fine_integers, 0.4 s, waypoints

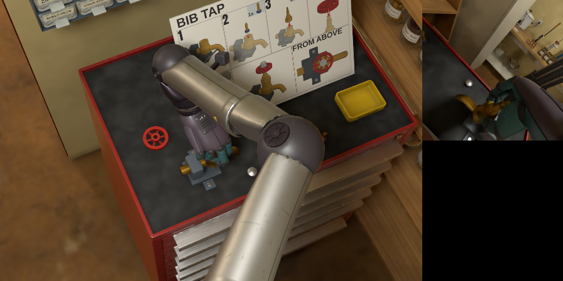R 539 -122 90, 0 0 -100, -88 -47 0, 26, tips 15 25 124, 24 67 125, 6 66 125, -10 40 61, -21 39 55. Base. Camera 1 29 1300, 42 -11 -90, -19 -98 4
53882,-12221,8981,26888,-16234,-10,2625,1509,2540,12407,2435,6681,12520,623,6650,12524,-966,3993,6086,-2051,3888,5495,0,0,0

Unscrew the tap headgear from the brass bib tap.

53941,-12324,9033,31174,-3965,37,1161,1725,4573,11828,2279,5594,12221,595,5591,12134,-966,4046,5746,-2096,4043,5208,2,14,-1
